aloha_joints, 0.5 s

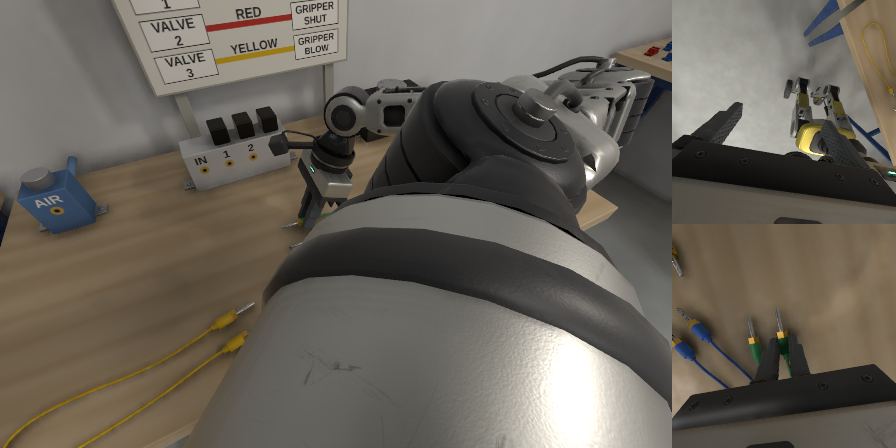R joints 109 123 -124 126 85 -64 -40, 256 -409 23, 27 25 -93, 69 -73 0, 14. L joints 25 123 23 129 -33 102 -135, 199 277 351, 0 0 -100, 0 -100 0, 110. Torso joints 417. Base. Head -69 49. Camera 68 -73 437, 24 -62 -75, -93 -36 0
[0.435, 2.152, 0.396, 2.256, -0.582, 1.785, -2.353, 1.00, 1.895, 2.138, -2.157, 2.204, 1.486, -1.122, -0.690, 0.13, 0.417, 0.000, 0.000, 0.000, -1.201, 0.848]

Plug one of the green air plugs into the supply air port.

[0.437, 2.148, 0.393, 2.260, -0.585, 1.783, -2.351, 1.00, 1.981, 1.869, -2.143, 2.321, 1.349, -1.141, 0.025, 0.00, 0.418, 0.000, 0.000, 0.000, -1.200, 0.848]
